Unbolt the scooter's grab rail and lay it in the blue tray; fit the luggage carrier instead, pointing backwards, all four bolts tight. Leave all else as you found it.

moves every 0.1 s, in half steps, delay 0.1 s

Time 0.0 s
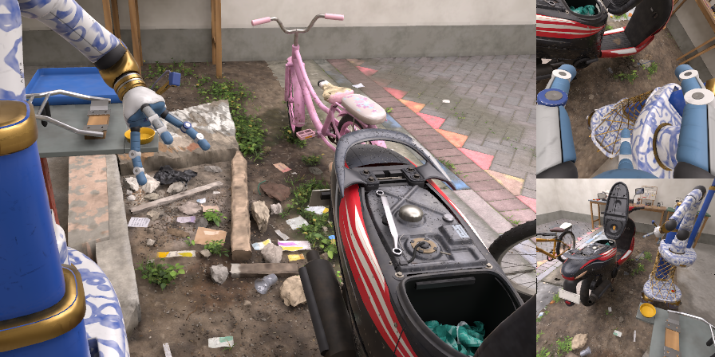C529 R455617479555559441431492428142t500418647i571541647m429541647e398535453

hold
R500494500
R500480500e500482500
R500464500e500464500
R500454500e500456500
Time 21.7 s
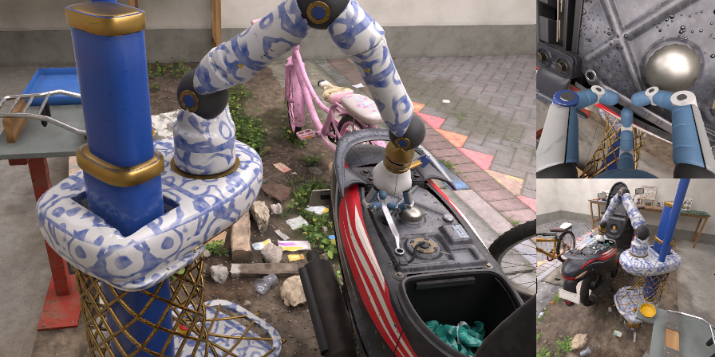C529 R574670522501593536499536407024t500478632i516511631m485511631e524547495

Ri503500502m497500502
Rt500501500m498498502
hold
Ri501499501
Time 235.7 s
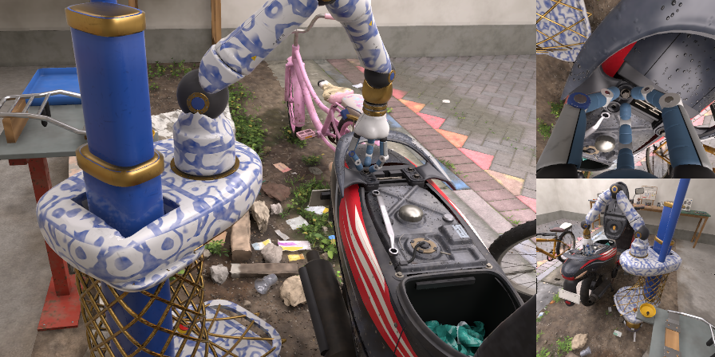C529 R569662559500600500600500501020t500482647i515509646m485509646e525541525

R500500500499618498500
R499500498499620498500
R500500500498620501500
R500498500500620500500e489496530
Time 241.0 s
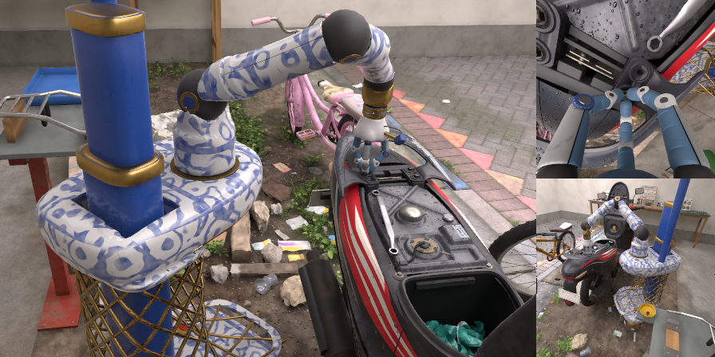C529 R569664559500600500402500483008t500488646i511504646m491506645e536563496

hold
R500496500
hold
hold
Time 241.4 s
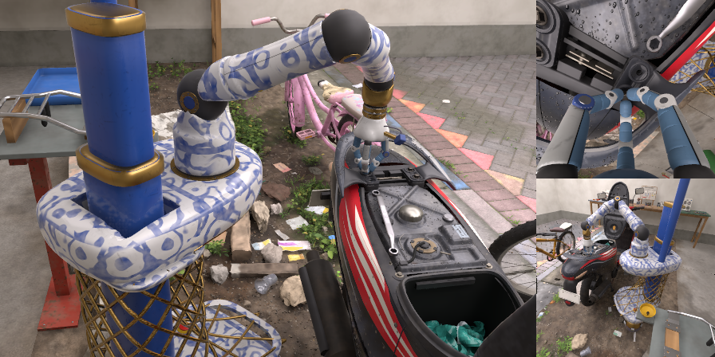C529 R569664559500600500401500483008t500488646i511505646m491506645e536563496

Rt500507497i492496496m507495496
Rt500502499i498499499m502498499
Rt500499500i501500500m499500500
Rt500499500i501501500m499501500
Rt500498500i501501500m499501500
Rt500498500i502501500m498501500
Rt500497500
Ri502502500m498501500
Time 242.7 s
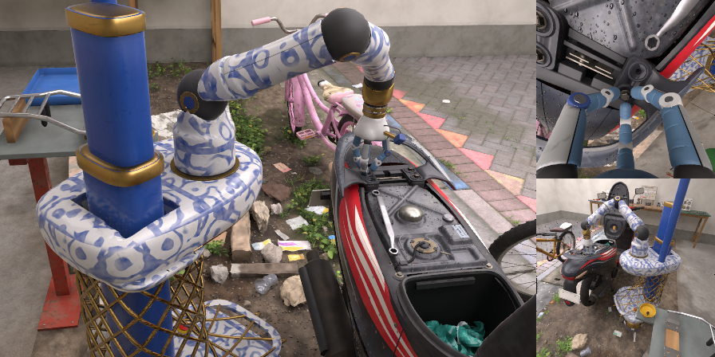C529 R569663559500600500400500501020t500482646i516508646m485509646e535561498

R500488500500616500500e486466523
R500490500498618501500e487466527
R500494500498618501500e488468532
R500498500498618501500
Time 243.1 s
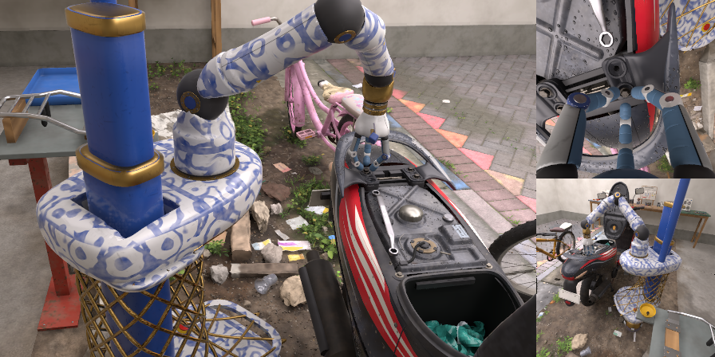C529 R569661559500600500446500584021t500482646i516509646m484509647e532553503

R500500500500620500500
R500500500500620500500e486474533
R500500500498620501500
R500500500498620501500
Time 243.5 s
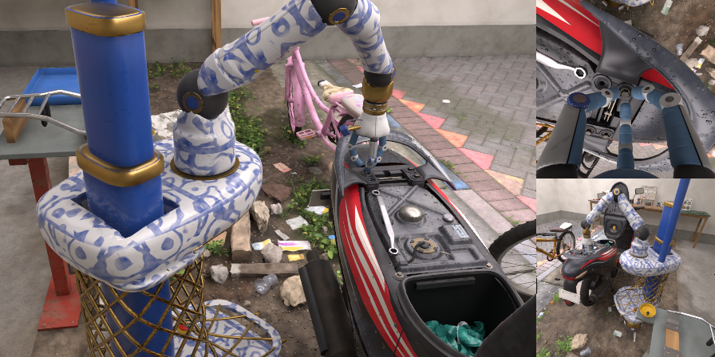C529 R569661559500600500521500598021t500482646i516509646m484509647e529547511

R500498500500618500500e486480536
R499498498500616500500
R500500500498620501500
R501500502498620501500e489486536
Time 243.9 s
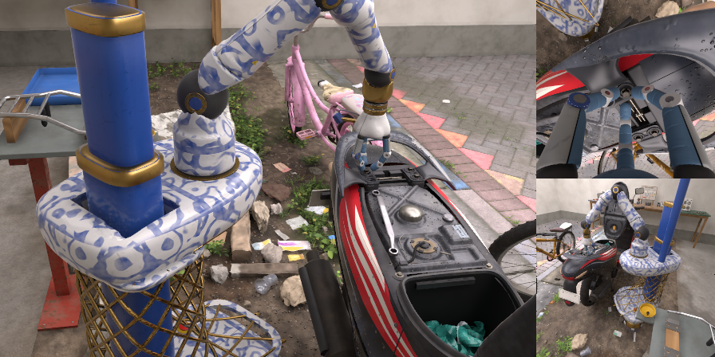C529 R569661559500600500590500544021t500482646i516509646m484509647e526543520

R500500500499618498500
R499500498499620498500
R498500501500618500500e488490532
R500500500500618500500
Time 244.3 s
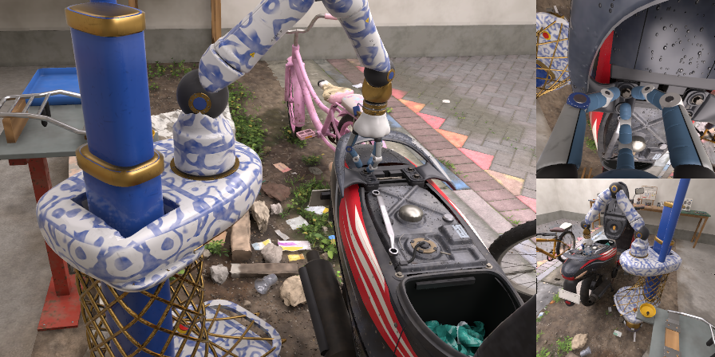C529 R569661559500600500585500448021t500482646i516509646m484509647e523540527

R500500497498618501500
R500498500498618501500
R500500500499618498500e488496532
R500500500499618498500
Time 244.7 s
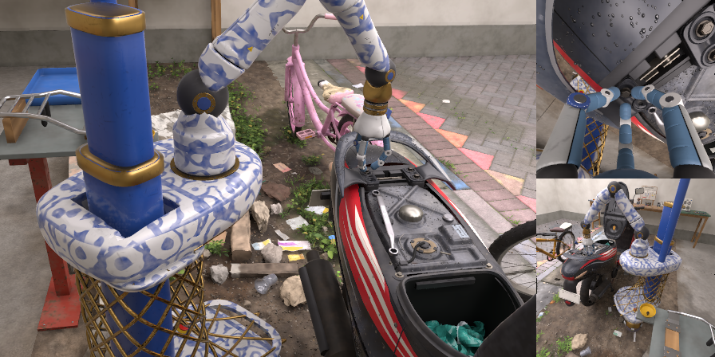C529 R569661559500600500524500403021t500482646i516509646m484509647e521539535

R500502500500620500500
R500502500500620500500
R500506500497618500500
R500508500497608500500
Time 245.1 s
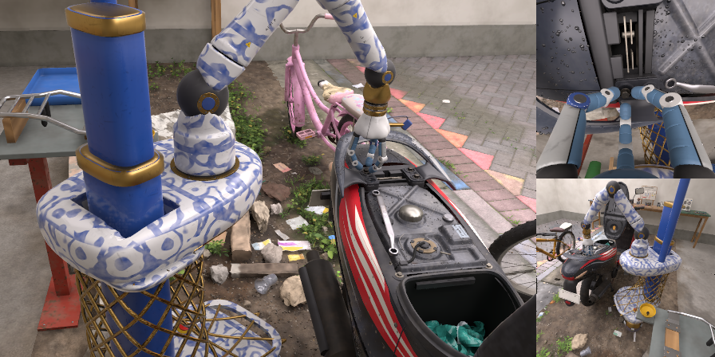C529 R569662559500600500438500421021t500482646i516509646m484509647e518539543

R500508500500564500500
R499506498t500503500i497499500m503499500
R500504500t500505500i496498500m504498500
Rm504498500
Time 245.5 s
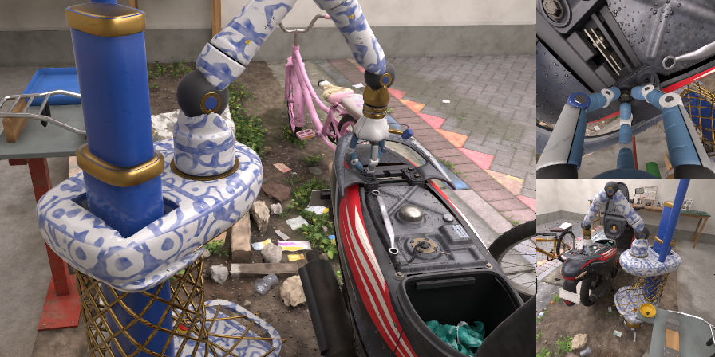C529 R569663559500600500419500442016t500484646i514508646m486508647e518540546

Rt500505500i496498500m504497500
Rt500501499i499499499m502499499
Rt500504498i494497497m506496497
Rt500507496i491495495m510495494
hold
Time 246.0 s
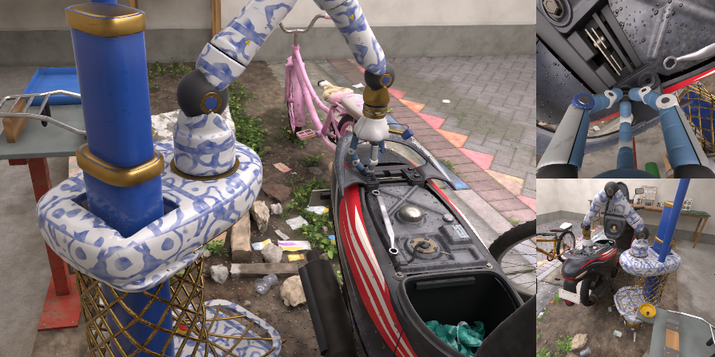C529 R569664559500600500419500441010t500487646i511506646m489506646e518540546

R500498500500488500500t500507497m510495495
R500498500500446500500t500507497
R500498500500404500500m509494495
R499498498500386500500t500508496i491495495m510494494
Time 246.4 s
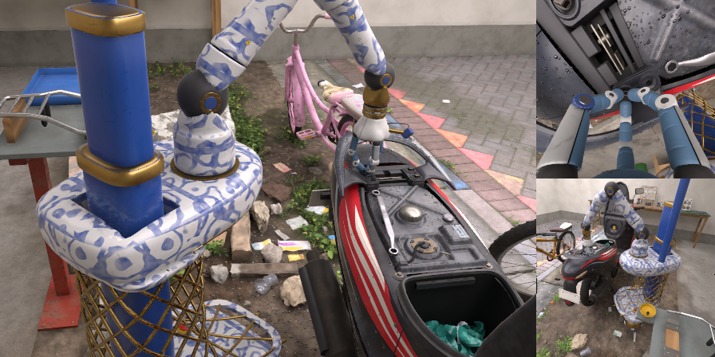C529 R569664559500600500438500422009t500488646i511506645m490506646e519540543

R499498498500380500500t500509496i490494494m511493493
R500498500501380502500i489494494m512493493
R500498500501380502500t500510495
R500498500503382500500t500509495
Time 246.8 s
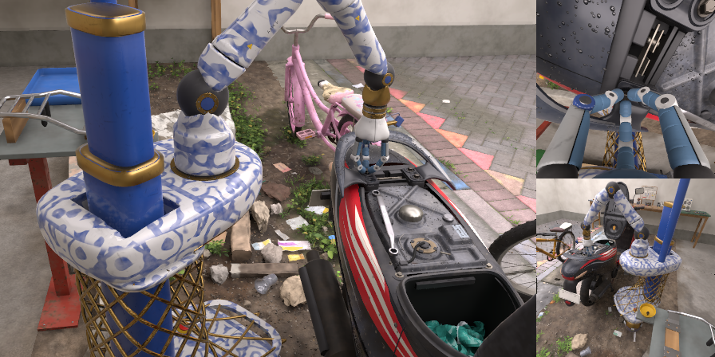C529 R569663559500600500522500402008t500488646i511506645m490506646e521540537

R500498500503380500500e514504458
R500498500500382500500
R500498500500382500500
R500500500501382502500e514510458
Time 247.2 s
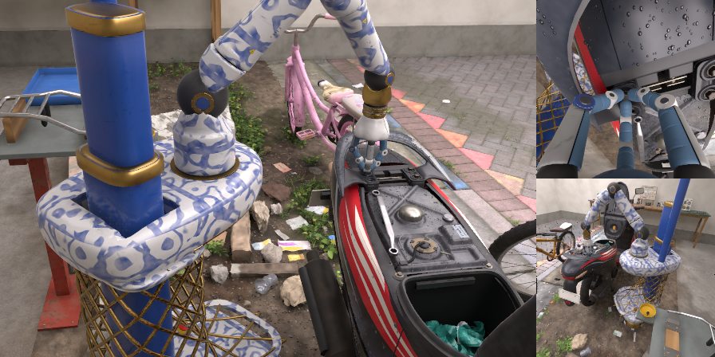C529 R569663559500600499594500466008t500489646i510506645m490506646e524541529

R500498500503380500500
R500498500503380500500
R498498501500380500500e514516458
R500498500500382500500
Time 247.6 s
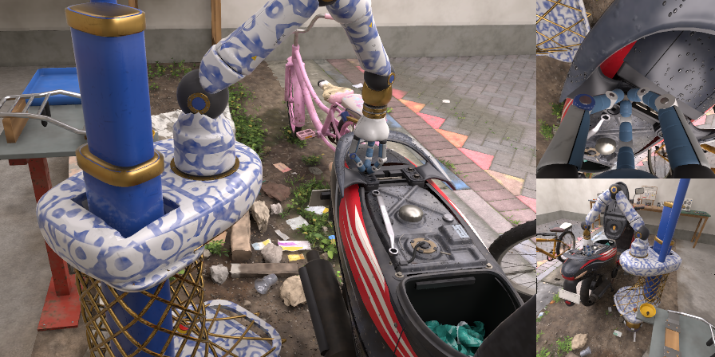C529 R569663559500600500590500543008t500489646i510506645m490506646e527544520

R500498500500382500500
R500498500500380500500m511492493
R498498501501380502500e514522458
R500498500501382502500
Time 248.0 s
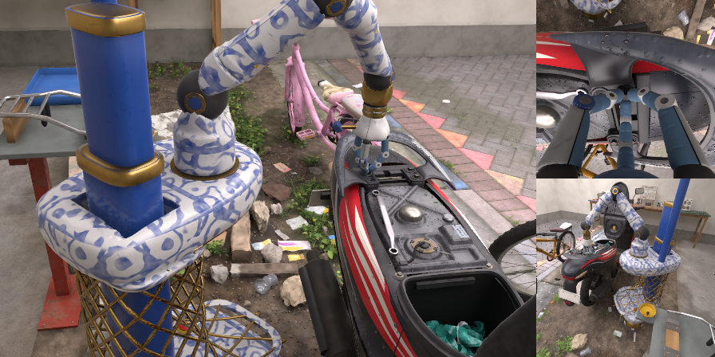C529 R569663559500600500512500599007t500488646i510505645m490506646e530548512

R500498500502380499500
R500498500502380499500e513526463
R500498500500382500500
R500498500500380500500
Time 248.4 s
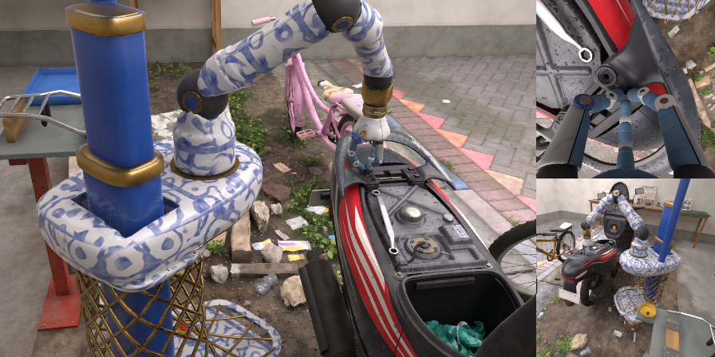C529 R569663559500600500438500579007t500489646i510506645m490505646e533554504

R500500500502380499500e511532467
R500502500500380500500t500502500i496497498m505499498
R500504500500392500500t500501500i496497497m505498497
R500504500500438500500i495496497m506498497e507522483
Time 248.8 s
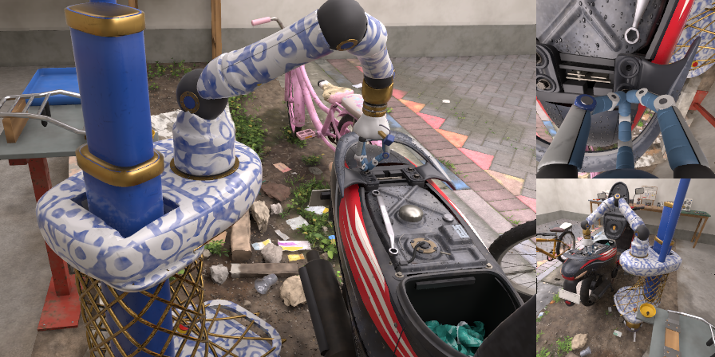C529 R569662560500600500400500501000t500493644i508505644m493504644e535560498

R500506500500478500500t500502499i493496496m507496496
Rt500503498i492495495m508496495
Rt500504498i491495495m509495495
R500500500500500500500
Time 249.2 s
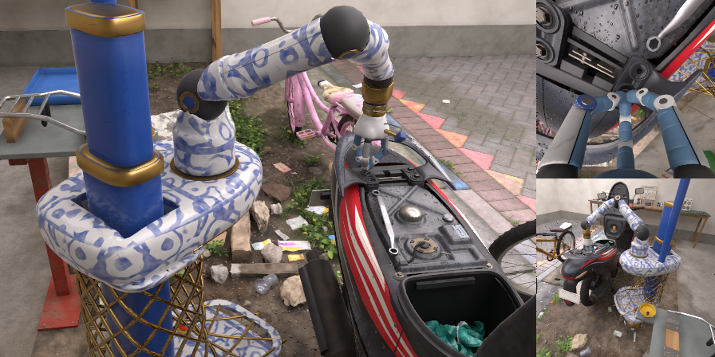C529 R569663560500600500402500482000t500493643i508505644m493504644e535561497

hold
hold
hold
R500500500500500500500
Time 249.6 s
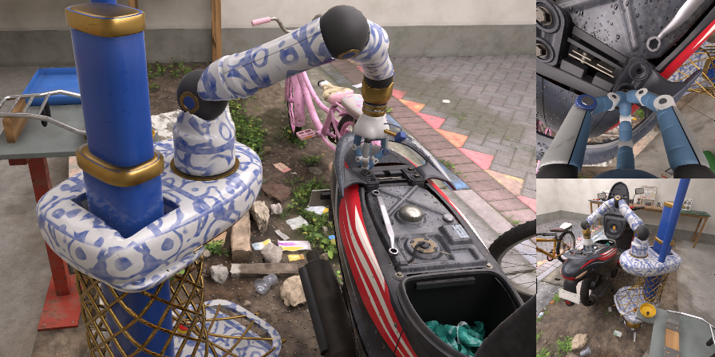C529 R569662559500600500402500482000t500493643i508504644m493504644e535561497

hold
hold
hold
hold
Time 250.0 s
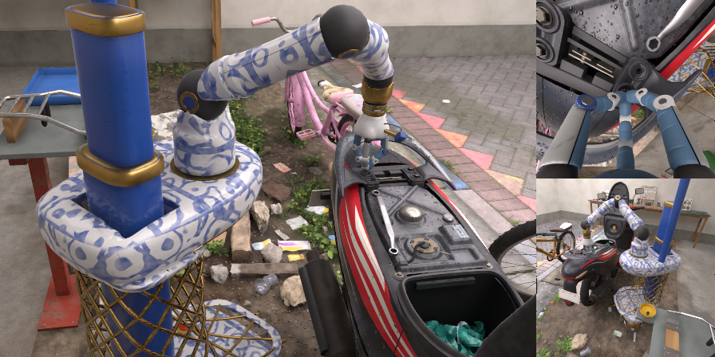C529 R569662559500600500402500482000t500493644i507504644m493504644e535561497

Rt500502499i494497496m506497496
Rt500496501i501500499m499501499
Rt500490503i507504502m492504502
Rt500489503i509505503m491505503
Rt500491503
Rt500496501
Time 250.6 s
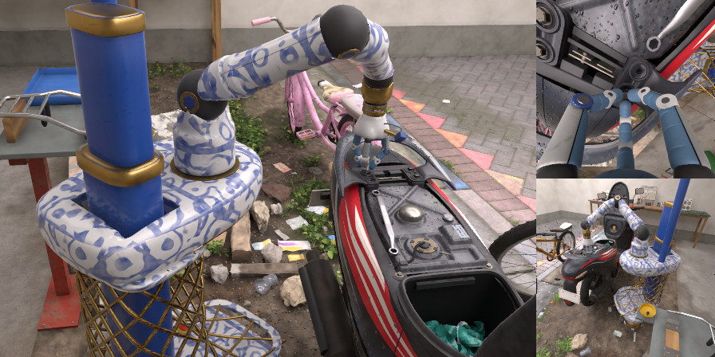C529 R569662559500600500402500482018t500483647i515508646m486508646e535561497

Rt500499500
R500500500500502500500
R500498500500538500500
R500496500500584500500
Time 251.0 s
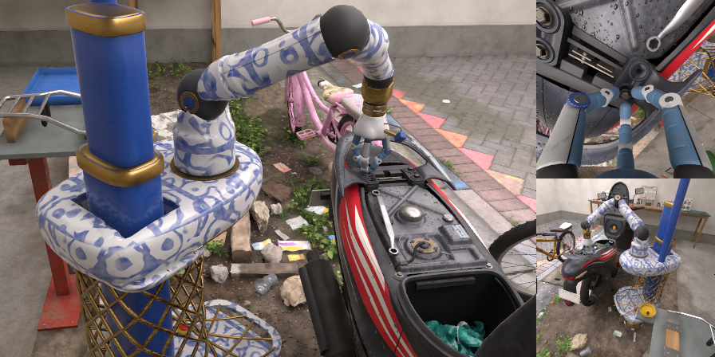C529 R569663559500600500401500487021t500482647i516509647m484509647e535560498

R500494500500610500500e488470523
R500492500500618500500
R500494500500620500500
R500496500498620501500e488472532
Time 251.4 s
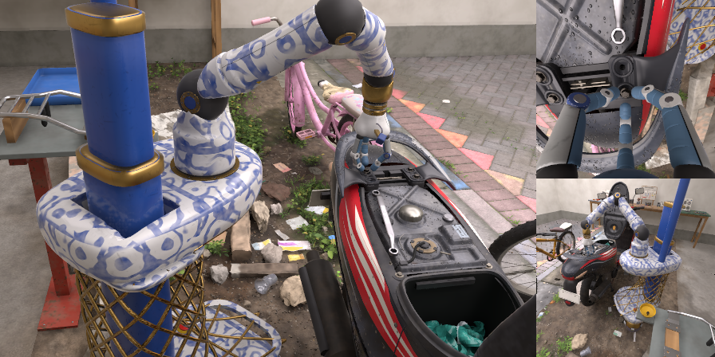C529 R569661559501600500423501564021t500482647i516509647m484509647e532552504

R500500500500618503500
R502500499500620500500
R500500500500620500500
R498500501500618500500e488480535
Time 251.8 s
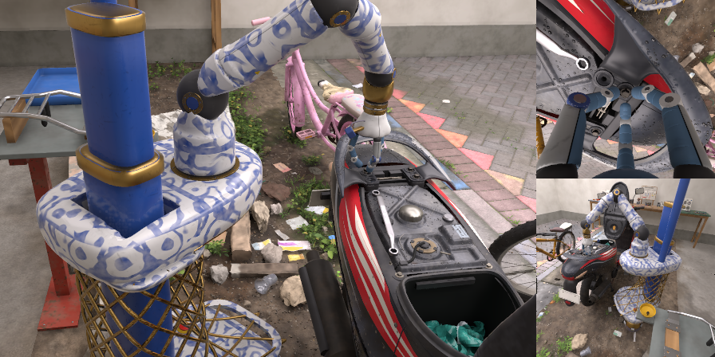C529 R569661559500600500512500599021t500482647i516509647m484509647e529547512

R500500500500618500500
R500500500498618501500
R500500500498618501500
R500500500500618500500e488486535
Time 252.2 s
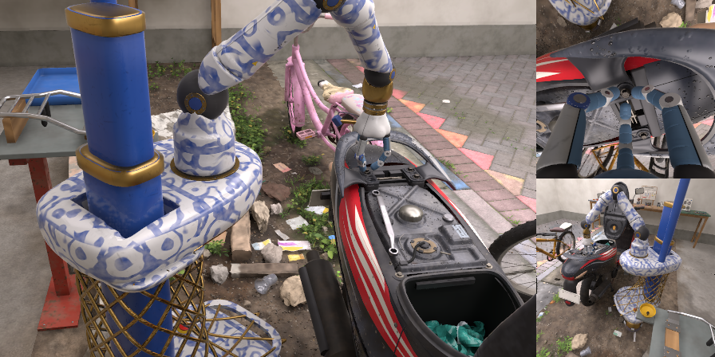C529 R569661559500600500579500561021t500482647i516509647m484509647e526543520

R499500498500618500500
R499500498500620500500
R500500500497620500500e488490535
R500500500498618501500
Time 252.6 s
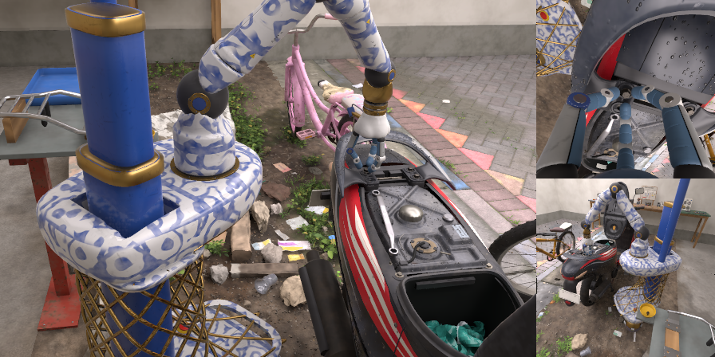C529 R569661559500600500597500476021t500482647i516509647m484509647e523540528

R500500500500618500500
R500500500499618498500
R498500501497618500500
R500500500498618501500e489498533
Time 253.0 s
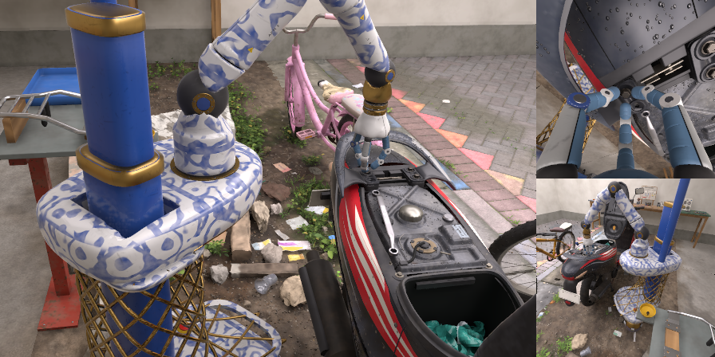C529 R569661559500600500542500409021t500482647i516509647m484509647e520539536

R500502500500618500500
R500504500499618498500
R500504500497620500500e490502535
R500506500497616500500
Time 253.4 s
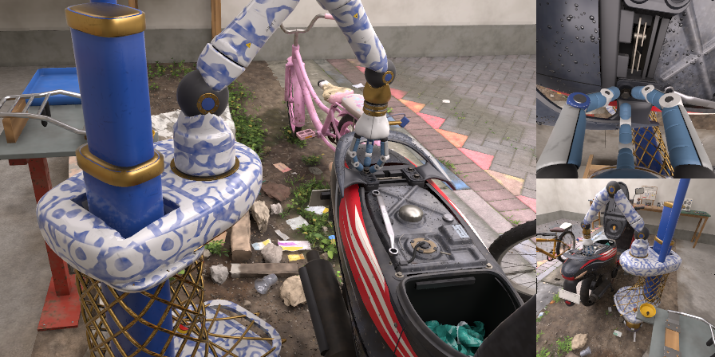C529 R569662559500600500455500411021t500482647i516509647m484509647e518539543

R500508500500582500500
R498510501500536500500t500501500i499499500m502499500
Rt500505500i495497500m505497500
hold
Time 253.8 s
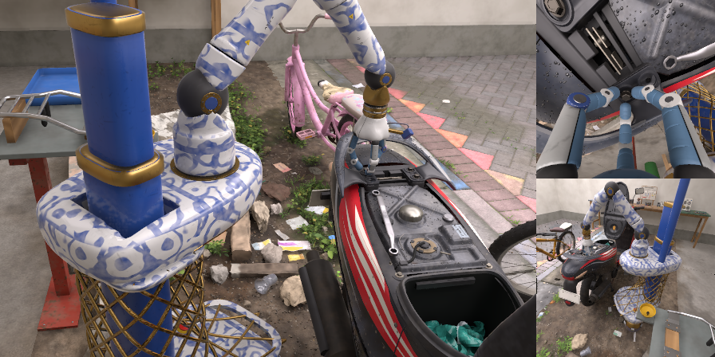C529 R569664559500600500418500442020t500482647i516509647m485508647e518540547

Rt500505500i495497500m505498500
Rt500501499i497499498m503499498
Rt500505497i492496495m508496495
Rt500509495i488493492m512493492
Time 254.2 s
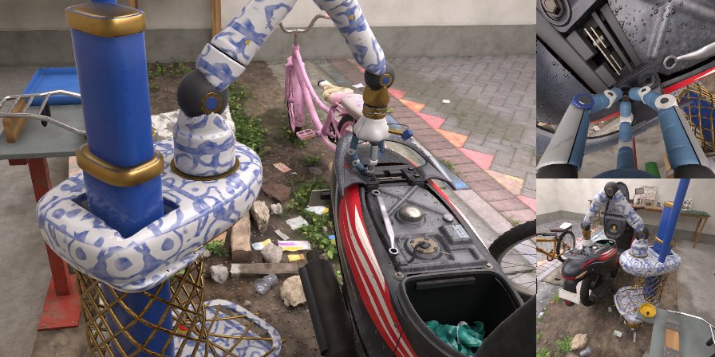C529 R569664559500600500419500442011t500486646i512507646m489506646e518540546

Rt500510495i487492492m513492492
R500498500500498500500
R500498500500464500500m512493493
R500498500502416499500
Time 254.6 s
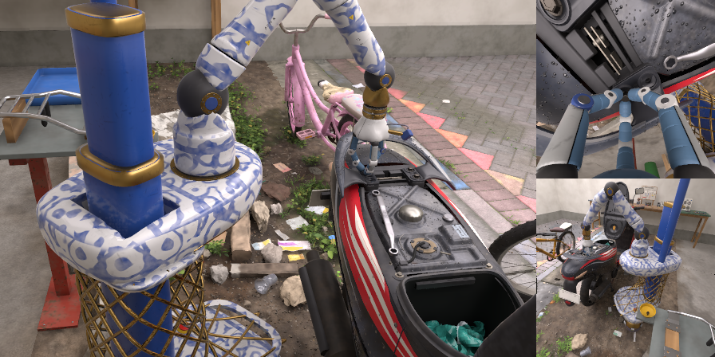C529 R569664559500600500425500433009t500487646i511507646m490505646e518540546

R500498500502388499500e513498463
R500498500500382500500
R500498500501380502500i490490493m513496493
R500498500501380502500
